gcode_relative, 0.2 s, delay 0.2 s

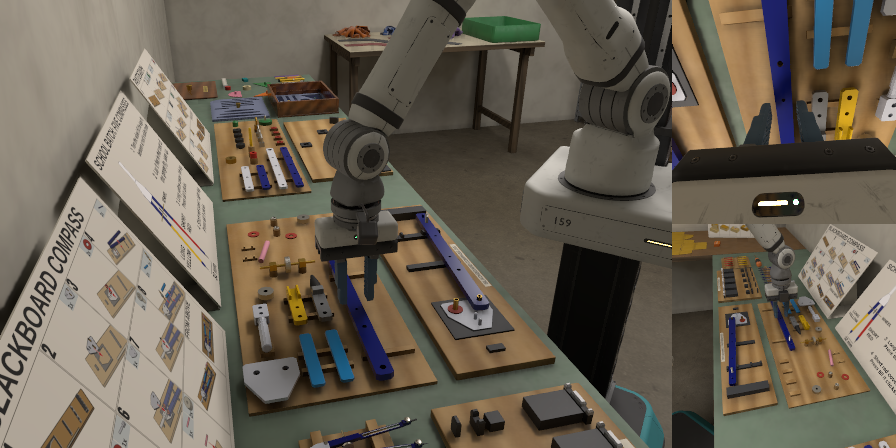R 536 -247 44, 0 0 -100, 73 -69 0, 30. Base. Camera 1147 132 511, -74 -50 -44, -55 83 -1

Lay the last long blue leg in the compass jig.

G91 G1 X0.2 Y-0.1 Z-5.6
